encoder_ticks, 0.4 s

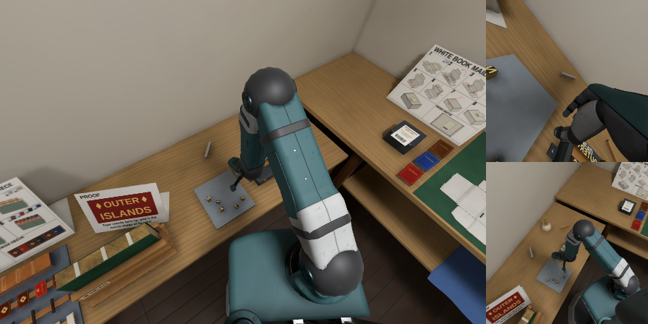R joints -22 52 126 -35 -13, 473 177 84, 6 -13 -99, 84 54 -2, 13, tips 15 27 124, 15 67 126, 7 43 74. Torso joints 785. Base. Head -2 58. Camera 9 171 923, 53 -2 -85, -3 -100 0
1795,2640,3482,1655,1898,13,15,27,124,15,67,126,7,43,74,785,0,0,2048,2026,2707

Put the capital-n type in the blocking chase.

1649,2648,3493,1630,2044,13,15,27,124,15,67,126,7,43,74,785,0,0,2048,2027,2707
